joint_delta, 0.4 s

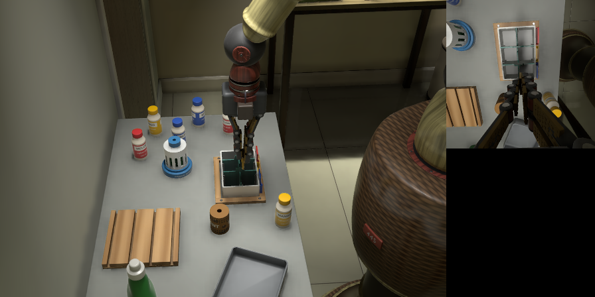R joints 37 4 38 108 1 30 -104, 388 -266 140, 1 0 -100, -91 41 -1, 3. Torso joints 282. Base. Camera 797 497 914, -32 -68 -66, -90 44 -2

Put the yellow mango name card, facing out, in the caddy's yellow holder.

R568501527522488454437497 B500500500
